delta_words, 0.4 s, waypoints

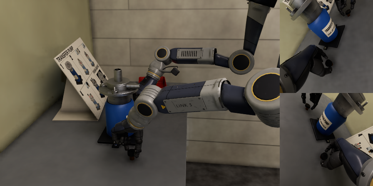R 9 504 1080, 0 100 0, -81 0 -59, 22, tips 15 21 125, 15 71 126, 6 43 74, -10 40 66, -22 39 59. L -39 503 786, 0 100 0, 63 0 -78, 20, tips 15 -22 125, 16 -71 126, 6 -44 74, -10 -40 66, -22 -39 60. Base. Camera 538, -1 37 93, 100 2 0

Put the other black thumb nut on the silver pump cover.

R down 4 tipaway 0 close 22t500508500i500489500m500500499r500500499l500500500 L down 5 away 1 close 20t500493500i500509500m500500500r500500499l500500500 B500500500
